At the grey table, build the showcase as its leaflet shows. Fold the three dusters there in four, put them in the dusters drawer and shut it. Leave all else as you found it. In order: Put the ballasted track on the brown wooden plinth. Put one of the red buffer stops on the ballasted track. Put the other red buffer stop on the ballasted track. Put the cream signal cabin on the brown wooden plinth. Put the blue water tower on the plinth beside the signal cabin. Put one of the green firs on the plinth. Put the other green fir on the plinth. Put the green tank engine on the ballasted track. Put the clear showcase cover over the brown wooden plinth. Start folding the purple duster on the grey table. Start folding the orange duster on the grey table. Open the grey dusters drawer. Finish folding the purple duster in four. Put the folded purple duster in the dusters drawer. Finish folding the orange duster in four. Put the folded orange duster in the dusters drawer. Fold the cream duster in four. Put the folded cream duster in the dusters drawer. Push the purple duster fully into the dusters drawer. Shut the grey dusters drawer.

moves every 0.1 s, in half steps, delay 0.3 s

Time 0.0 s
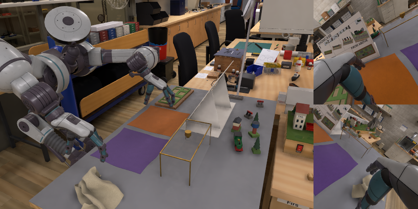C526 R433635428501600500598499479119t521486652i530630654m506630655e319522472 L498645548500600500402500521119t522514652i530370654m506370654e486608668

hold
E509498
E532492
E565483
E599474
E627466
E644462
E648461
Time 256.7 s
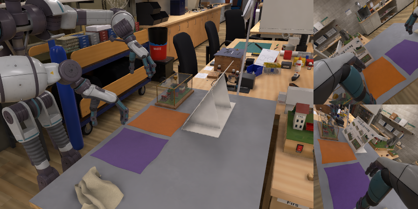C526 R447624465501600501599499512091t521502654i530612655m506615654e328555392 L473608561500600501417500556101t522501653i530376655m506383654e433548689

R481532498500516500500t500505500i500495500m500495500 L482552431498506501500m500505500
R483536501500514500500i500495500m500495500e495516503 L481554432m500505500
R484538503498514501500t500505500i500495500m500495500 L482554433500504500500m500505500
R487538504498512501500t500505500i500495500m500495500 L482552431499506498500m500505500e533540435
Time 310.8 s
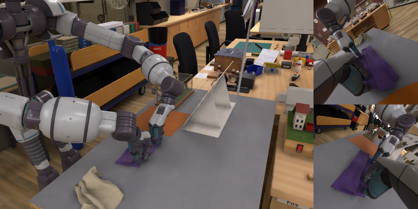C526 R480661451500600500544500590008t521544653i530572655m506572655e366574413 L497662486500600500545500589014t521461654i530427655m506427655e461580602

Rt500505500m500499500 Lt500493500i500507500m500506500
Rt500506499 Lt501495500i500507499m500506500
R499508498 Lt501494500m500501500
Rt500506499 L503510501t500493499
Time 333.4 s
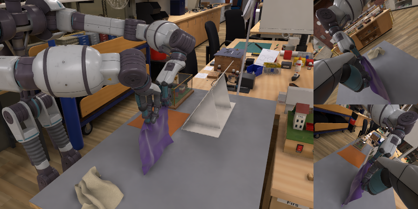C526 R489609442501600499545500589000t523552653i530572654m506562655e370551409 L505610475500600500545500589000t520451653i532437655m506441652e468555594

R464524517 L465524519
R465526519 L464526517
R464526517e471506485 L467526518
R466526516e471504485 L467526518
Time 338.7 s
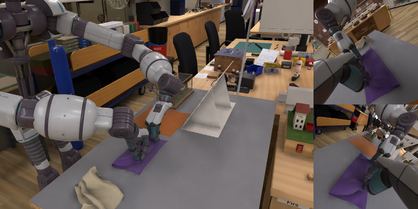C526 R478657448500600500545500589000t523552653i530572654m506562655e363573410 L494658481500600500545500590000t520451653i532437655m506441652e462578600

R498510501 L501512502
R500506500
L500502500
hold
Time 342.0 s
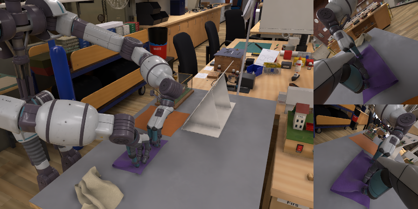C526 R478661446500600500545500589014t521540653i530574655m506575654e364576412 L496662481500600500545500590006t522454653i529425653m506428654e461581599

R497502495t500492500i500508500m500505500 L503502505t500512500i500495500m500493500
R497502495t500495500i500504500m500503500 L503502505t500508500i501497500m500497500
R497502495t500493500i500507500m500505500 L504502505t500510500i501494500m500495500
Ri500505500m500503500 L504502505
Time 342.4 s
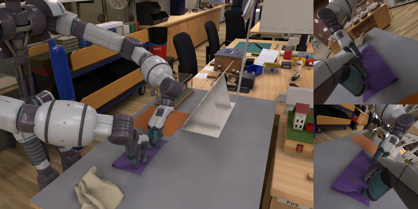C526 R478661445500600500545500589022t521537653i530580655m506579654e363576412 L496662482500600500544500590020t522462653i529422654m506422654e461581599

R498502496t500492500i500507500m500505500 L503502505t500509501i500492501m500494500
R497500495 L503502505i500493501
R497500495t500491500i499506500m500505500 L503502505t500508500i500491500m500495500
R498502496m500504500 Lt500504500i500493500
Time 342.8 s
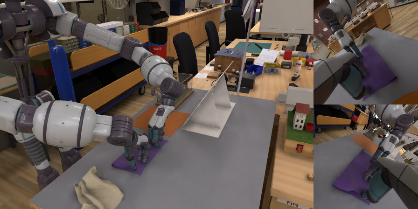C526 R477661444500600500545500589033t521531653i530587654m506583654e362576411 L497662483500600500544500590034t522471653i530416654m506417654e461581600

R501502497t500492501i500505500 L501502502t500498500
Rt500494501 Lt500495500
Rt500500501i501500500m500499500 Li499500500
Rt500507500i500496500m500498500 Li499502500
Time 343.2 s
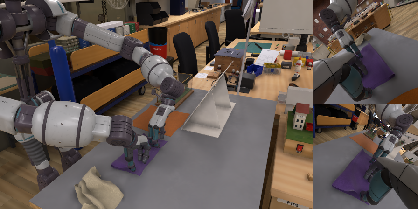C526 R477661444500600500545500589044t522526652i529591654m506589654e362576411 L497662484500600500544500590048t521478653i530407655m506411654e461581601

Rt500511498i500493499m500496499 Li499503500
Rt500512498i500492499 Li500504500
Rt500506499m500497500 Li500505500
Rt500500501i500498500 Li500505500
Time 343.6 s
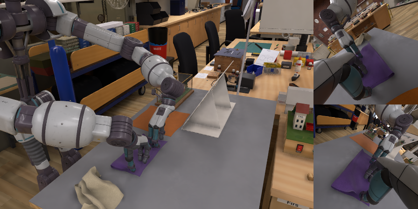C526 R477661443500600500545500589037t522531653i530589654m506587654e362576411 L497662484500600500545500590045t522474653i529406655m506411654e461581601

Rt500497501 Li500505499
Rt500497501 Li500505499
Rm500499500 Li500504499
R499498498i500499500 L502498499t500502500i501501500m500498500
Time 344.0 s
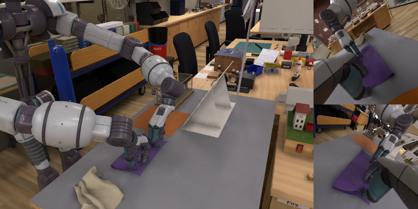C526 R477661443500600500545500589029t522535652i530586654m506585654e362576411 L497662484500600500544500590043t521474653i529409655m506411654e461581601

R499486498t500497500i500500501m500501500 L500488500i501500500
R500472500t500494501i500502501m500504501 L500472500i500499500
R500456504t500493501i500504501m500506501 L499456503i500498500
R501450511502502499500t500494500 L500448509i500498500
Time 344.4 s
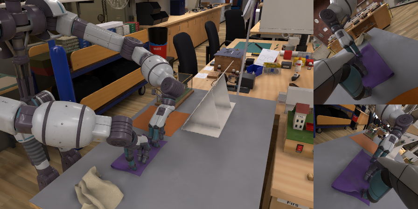C526 R477660443500600500545500589031t522533653i530586654m506584654e362576411 L497662484500600500544500590044t521475653i530412654m506410654e461581601

R501454520502510499500i500502500m500503500 L501456520500492500500i500498500
R501466530501520502500e488478484 L503466530500480500500
R503480543501526502500e489480485 L505480542501472497500e506476568
R506490550501530502500e490484489 L506488550501470497500e502476574
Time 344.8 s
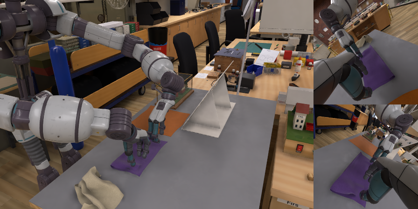C526 R477651445501600500548499588043t521526653i530590655m506590655e360572408 L498652486501600500543500590046t521475653i530410654m506409654e462576605

R505494553502532499500e491488491 L508494554501470497500
R503498554502532499500e494488492 L506498555501468497500t500499500
R503496554502532499500e497486495 L505496553500468496500
R505494553502532499500e503484496 L507494552500468496500
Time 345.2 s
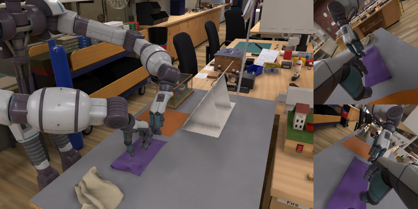C526 R478648453499600500562500578044t521526653i530590655m506590655e358568406 L499649494502600501526499597046t521475653i530409654m506409654e463572620

R503496554502532499500e506484499 L505496553501468497500
R503498556503532501500 L504500556501468497500i500501500m500501500
R504494556503532501500 L508494554500470496500t500497500
R504496556502532499500 L508496554501470497500t500500501
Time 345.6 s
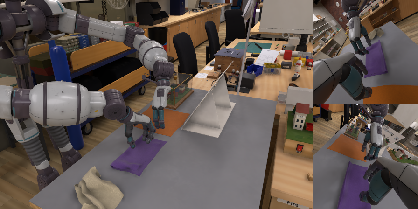C526 R479647466500600501580499560044t521526653i530590655m506590655e359565405 L500648506505600503500497600045t521475653i530409654m506409654e461568634

R503498554500532500500 L505500553501468497500
R503498554500532500500t500501501m500499500 L505496553501468497500t500501500
R506496555502532499500e519518517 L505494553502468495500
R504496556502532499500t500501500 L506496555502468495500
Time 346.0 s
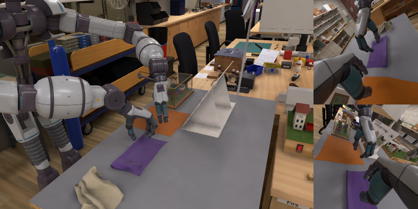C526 R480646477500600503592499540044t521526653i530590655m506590655e362565407 L501647517506600504478497597044t521474654i530410654m506410654e458566645

R505494553502534499500 L505498553501468497500
R504496554501534502500 L508498554501468497500
R504498556501532502500 L507496552502470495500e482494537
R506496555500532500500 L505496553502470495500
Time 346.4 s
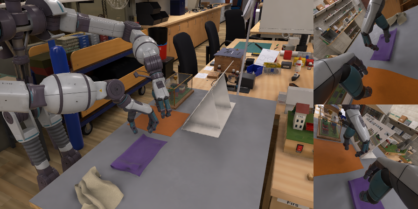C526 R481645488501600504598499518042t521527653i530590655m506590655e366570411 L503646529508600506456498590044t521474653i530410654m506410654e454565655

R504498556500532500500 L506496555501468497500
R504496556500532500500e539524539 L506498555501468497500
R504496556500532500500e540520543 L508496554503468496500
R506498555500530500500i500499500e542522546 L507500552503470496500t500499500m500501500
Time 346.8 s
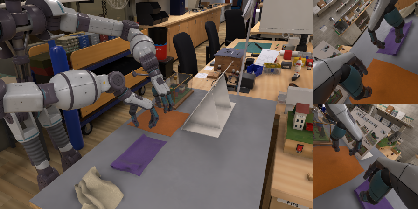C526 R482644498501600505600499497042t521527653i530590655m506590655e372576418 L504645538509599508440499580044t521474653i530410654m506410654e450565663

R510510553500526500500e540526552 L508506549503472496500t500497500
R512522552500520500500e538528553 L510518548503476496500t500493499i500503500m500502500
R517532550500512500500 L514528544501484497500t500499500i500499500m501500500
R519538544 L514538540t500502500i500501500m500499500
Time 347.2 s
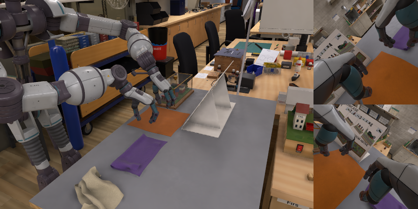C526 R483645510502600505596500473042t521527653i530589655m506590655e380581427 L505645551509599512422499562042t522473653i530410654m506411654e446565668

R517536536 L515538531m500499500
R512528525 L511530523i500501500
R506516513 L505518511
L502508504
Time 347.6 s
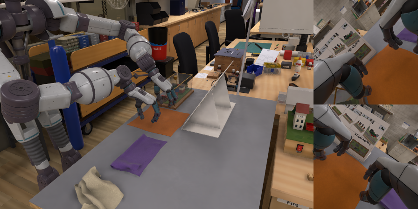C526 R486651519502600505595500468042t521527653i530589655m506590655e386587436 L508651558509599512418500557041t521472653i530411654m506411654e443566672

hold
hold
hold
hold
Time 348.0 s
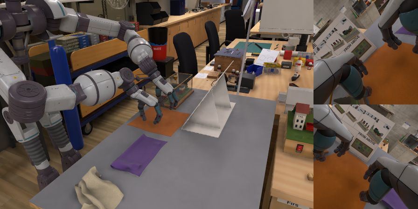C526 R488653521502600505595500468042t521527653i530589655m506590655e386588438 L509654560509599512418500557042t521473653i530411654m506410654e443567672

hold
R499502503
hold
hold
hold
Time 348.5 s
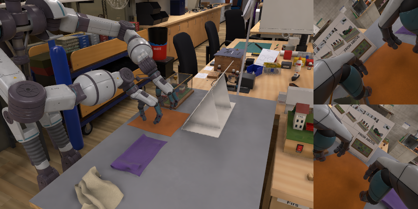C526 R488654521502600505595500468042t521527653i530589655m506590655e386588438 L509654560509599513418500557042t521473653i530411654m506410654e443567672

R501504497 L500504500t500501500i500499500
R501510497500498500500 L500510500
R501516497498494501500 L497516499
R504520498498494501500e502498499 L497520499
R505522497500494500500 L499522498
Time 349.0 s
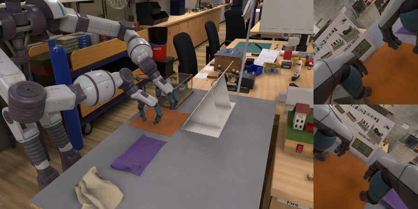C526 R488654521502600505595500468042t521527653i530589655m506590655e386588438 L509655560509599513418500557043t521474653i530411654m506410654e443567672

R504522498500494500500 L500522500
R503518496500494500500 L499518498
R501514497 L499512498
L499508498
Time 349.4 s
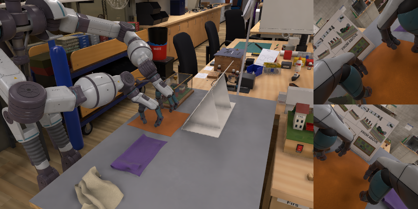C526 R488659521501600505596500473042t521527653i530589655m506590655e386589438 L509660560509599513418500557043t521474653i530410654m506410654e443569671

hold
hold
hold
R500502500
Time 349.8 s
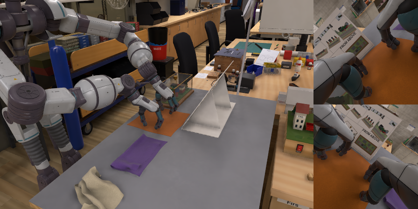C526 R488661520501600505597500474042t521527653i530589655m506590655e386590438 L509661560509599513418500557043t521474653i530410654m506410654e443570671

R500504500 L501504502
R501508502 L501508502
R501508502 L501510502
R498510501 L500510500
Li500500501
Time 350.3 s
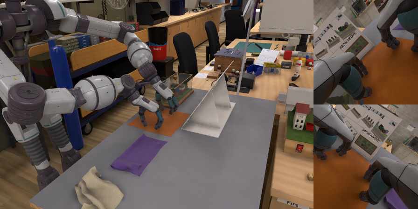C526 R489661520502600505597500474042t521527653i530589655m506589654e386590439 L509662560509599512418500557043t521474653i530411654m506410654e443570671

hold
R500508500 Lt500499500
L501508502
hold
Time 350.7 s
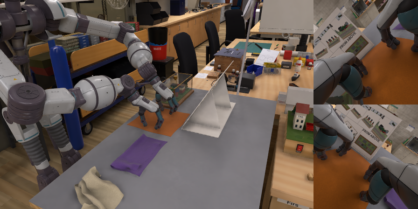C526 R489661520502600504597499474041t521527653i530589655m506590654e385590439 L509662560510599512418501557042t521473653i529411655m506410654e443571671

hold
Rt500499501 L501508502504500503500
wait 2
Li501499500
Rt500498500 L501508502
R500506500 L501508502502500499500
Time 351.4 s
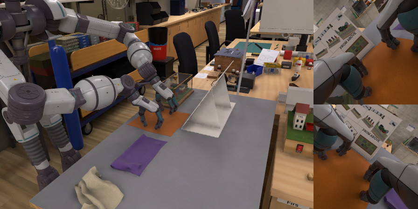C526 R488661520502600504597500474041t521528654i530589655m506590654e386590439 L509662560509599512418501557042t521473653i530411655m506410654e443571671

L500506500501500497500i501499501
Rt500498500m501500501 L498506501499500498500
L500506500498500496500t500501500
hold
Rm500500501 L501508502
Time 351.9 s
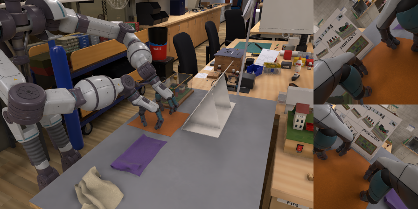C526 R489661520502600504597499474042t521527653i530589655m506589654e386590439 L509662560511599511418503557041t521473653i530411655m506410654e442571671

R500508500 Lt501501501i499500500
Li499500499
hold
Rm499501501 Lt501501500
hold
Lt502501500
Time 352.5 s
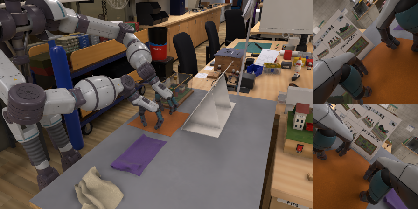C526 R489661520502600504597499474042t521526653i530589655m506589655e386590439 L509662560512599511418503557042t521473653i530410654m506410654e442571671

Rm500502501 Lt502502501
Rt499500500
hold
R500510500t500501500 L501510502501500502500
hold
L501510502501500502500
Rt500502500i500497500m500499500 Lt501499500i500501500m500502500
Rt500506500i500494500m500495500 Lt500495500i500504500m500505500
Ri500494500
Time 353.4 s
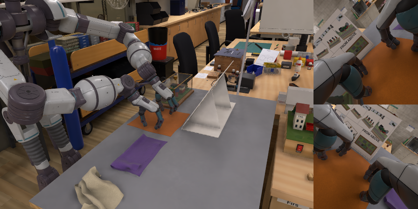C526 R489661520502600504597499474042t521526653i530589655m506589655e386590439 L509662560511599512418502557041t521472653i530410654m506410654e442571671

R500508500i500494500m500495500 L503508501t500495500i500504500m500505500
Rt501505500i500494500m500495500 Lt501494500i500504500m500505500
Rt501505500i500494500 Lt501494499i500504500m500505500
R502510499t501505500i500494500m500496501 Lt501493499i500504500m500505500
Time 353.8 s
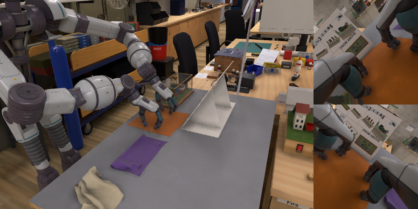C526 R488661521502600504597500474033t521530653i530583655m506584654e386590439 L508662560510599512418501557036t521470654i530414654m506415654e442571671

Rt500506500i500494500m500496501 Lt501493499i500504500m500505500
Rt500506499i500494499m500495500 Li500504500m500505500
Rt500506500i500493500m500495500 Lt500496500i500504500m500505500
Rt500506500i500494500m500495500 L499510503i500505500m500505500
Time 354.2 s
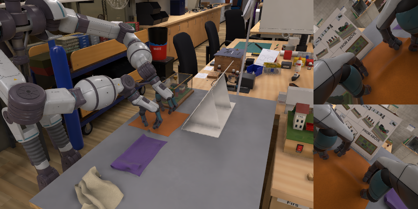C526 R489661521501600505597500474023t521534654i530576655m506579654e386590439 L509662560510599512418502557026t521466653i530418654m506421654e442571671

Ri500495500m500496500 Lt500496500i500505500m500505500
Rt500506499i500493499m500495500 Lt500496500i500506500m500505500
Rt500507499m500495500 Lt500496500i500507499m500505500
Ri500495499 Lt500496500i500508499m500505500
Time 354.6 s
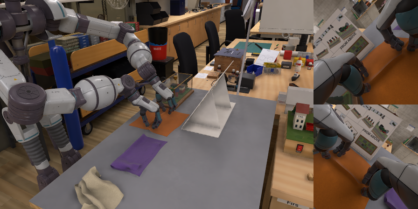C526 R489661521501600505597500474009t521540654i530568655m506573654e386590439 L509662560511599511418503557016t521461653i530420655m506428655e442571671

Rt500505500i500496500m500496501 Lt500496500i500508499m500505500
R499508498t501500500m500496501 Lt500495500i500508499m500505500
Rt500503499i500499500m499500500 Lt500495500i500508499m500505500
Rt501511497i500494498m500498498 Lt500495500i500508499
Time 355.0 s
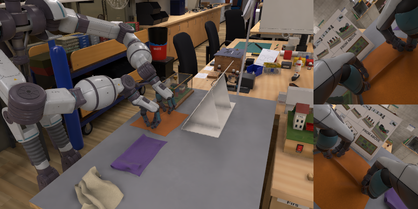C526 R489661521502600505597500474002t521543654i530564655m506569654e386590439 L509662560512599511418503557009t522458653i530424655m506434655e442571671

Rt501518495i499490496m500496497 Lt500494500i500508499
R499510498t502521493i499487495m501494497 Lt500493500i500509499
L499510503t500496499i500506499
Lt500489496i500511496m500503498
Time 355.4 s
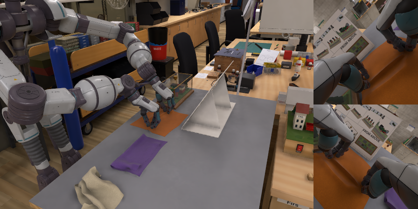C526 R489661521502600505597500474000t522545653i530563655m506567654e386590439 L509662560511599511418503557000t522454654i530428656m506439655e442571671

Rm500495498 Lt501485494i500513495m500505497
L502510504t502481493i499515494m500506497
R501508497
L502510504t502484494
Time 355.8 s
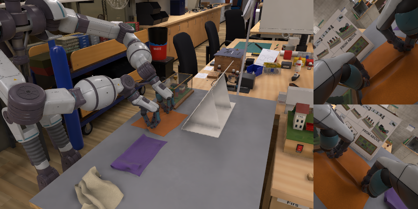C526 R489661521502600505597499474000t521547653i530562655m506566653e385590439 L509662560511599511418503557000t522448653i530435655m506440654e442571671

hold
R500510500
hold
hold
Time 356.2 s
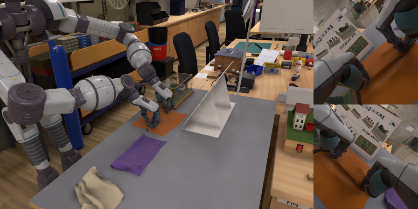C526 R489661521502600505597499474000t521548653i530562655m506566654e386590439 L508662560511599511418503557000t520447652i529436654m505441653e442571671

R499506498 L503504505
R499500498 L503498505
R499492498 L502490504
R499484498 L501482497
R498476496 L498474496t502489497i500509497m501502499
R496476495 L496474495t502488496i500510496m501503498
R496476495 L496476495t503486495i500511496m501504498
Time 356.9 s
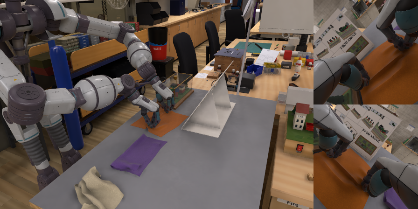C526 R489660520501600505597500474000t520551651i530560654m506563653e386589438 L509661560511599512418502557000t520447652i529435655m505441654e442570672

R498478496 L496478497t503484494i499513495
R498480496e503482492 L497478499t501499500i500503499m500496500
R498482496 L498480496t501500500i500503499
R498484496 L498484496t501499500
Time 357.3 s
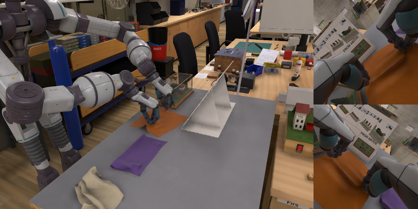C526 R488653519502600505597499474000t519552651i530561654m506562652e385587436 L508654559511599512418502557000t521447653i530435655m506441654e442568672

R496490497 L496490497t501497498m500499500
Lt500499499i500502499m500499500
hold
L500502500t501498499i500503499m500500501
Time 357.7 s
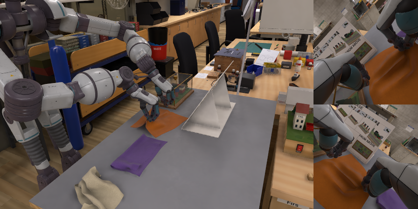C526 R488650519502600505597500474000t519552651i530561654m506562652e386585435 L508651559511599512418502557000t521448653i530434655m506437654e442567673

Lm500501500
hold
L500502500
hold
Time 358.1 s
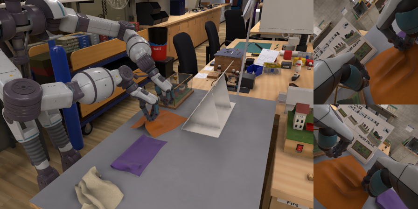C526 R488649519501600505597500474000t519552651i530561654m506562652e386585435 L508650558511599512418502557000t521449652i531435655m506437654e443567672

L500504500
Li500502499
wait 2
L499504498498500501500m500499500
L500506496497502504500t500499500i499500500
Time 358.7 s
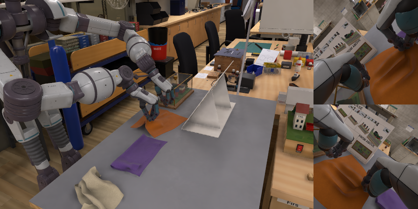C526 R488650519501600505597500474000t519552651i530561654m506562652e386585435 L508650558511599512418502557000t521449652i531435655m506437654e443567672

L501508493494502505500t500505500i500496500m500494500
L503508492492502506500m500495500
L502510490493502508500t500507500i500494500m500493500
L502512490493502508500t500504501i500496501m500497501
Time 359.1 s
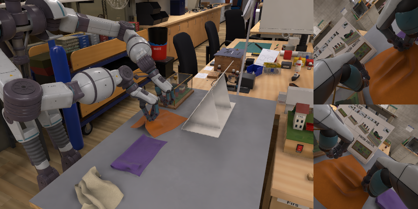C526 R488650519501600505597500474000t519552651i530561654m506562652e386585435 L508651557509599510418502558000t520449652i530434655m506436654e443567672

L503514492491504509500t501505501i499495500m500495501
L502516495491504509500
R500500500 L502514495492502506500t501505500i499495499m500494500
L499516494495500504500t500507500i500493500m500492500
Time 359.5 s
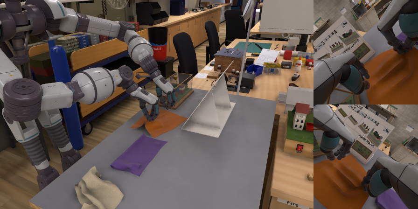C526 R488650519501600505597500474000t519552651i530561654m506562652e386585435 L508654555503600503420500559009t521457653i530427655m506428655e443568672

L499516494t500509500i500491500m500490500
L499516494498500501500t500511500i500489500m500489500e505502493
L500516496t500511500i500490500m500490500
L501516497i500493500m500493500
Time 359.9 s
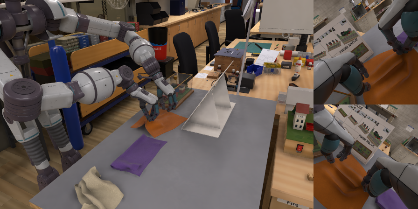C526 R488649519501600505597500474000t519552651i530561654m506562652e386585435 L508656554500600501420500560023t521464653i530420654m506420655e443569671

L501516497t500504500
L499514498
L498514501
L501510502
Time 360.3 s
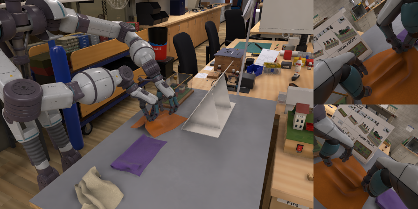C526 R488649519501600505597500474000t519552651i530561654m506562652e386585435 L508660553500600500420500560044t521474653i530410654m506410655e443570670

L500506500
L500502500
hold
hold
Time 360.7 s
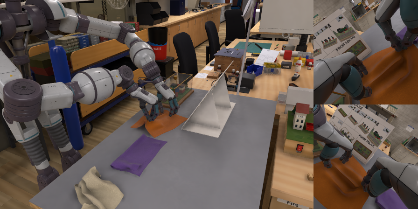C526 R488650519501600505597500474000t519552651i530561654m506562652e386585435 L508662553500600500420500560044t521474653i530410654m506410655e443571670

hold
hold
L501498502
hold
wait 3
